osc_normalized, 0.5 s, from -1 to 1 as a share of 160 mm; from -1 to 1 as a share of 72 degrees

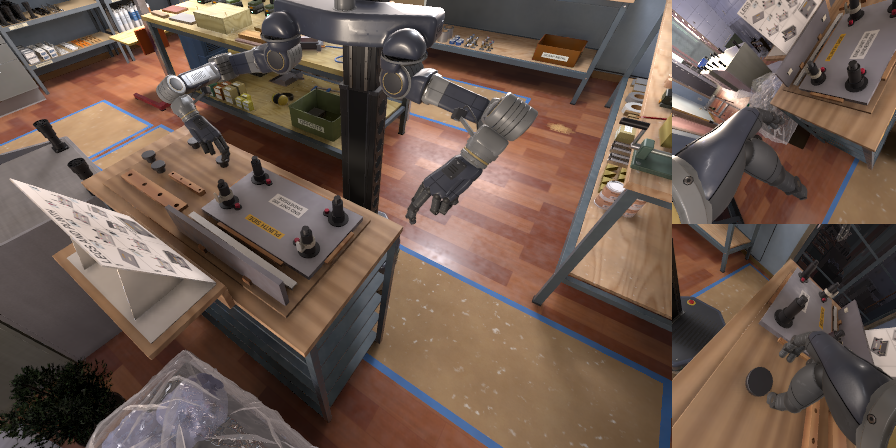R 385 -325 939, 0 0 -100, 15 99 0, 59, tips 15 9 124, 24 83 125, 6 84 125, -10 41 66, -22 39 60. L 449 439 1069, 0 0 -100, -79 62 0, 96, tips 15 12 123, 23 -106 124, 6 -106 125, -10 -40 66, -22 -39 60. Base. Camera 1001 509 1605, -57 -34 -75, -48 88 -4

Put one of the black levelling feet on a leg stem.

[-0.057, -0.062, -0.044, 0.000, -0.004, 0.010, -0.22, 0.000, 0.000, 0.000, 0.000, 0.000, 0.000, 0.000, 0.000, 0.000, 0.000, 0.000, 0.000, 0.000, 0.000, 0.000, 0.000, 0.000, 0.000, 0.000, 0.000, 0.000, -1.00, 0.000, 0.000, 0.000, 0.000, 0.000, 0.000, 0.000, 0.000, 0.000, 0.000, 0.000, 0.000, 0.000, 0.000, 0.000, 0.000, 0.000, 0.000]
